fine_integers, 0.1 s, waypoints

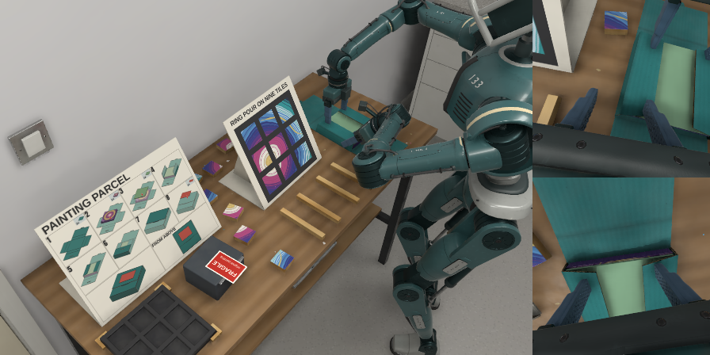R 471 -238 47, -6 3 -100, -43 -90 0, 90. L 401 -106 54, 61 -24 -75, -43 -90 -6, 65. Base. Camera 367 1168 1129, 17 -68 -71, -97 -25 0
47135,-23804,4685,-30462,6829,1094,8981,40071,-10568,5415,27734,-6607,10569,6464,0,0,0

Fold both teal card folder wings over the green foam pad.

47012,-24083,4315,-30493,6804,1106,9000,40204,-10603,5356,27713,-6738,10531,6464,10,53,2
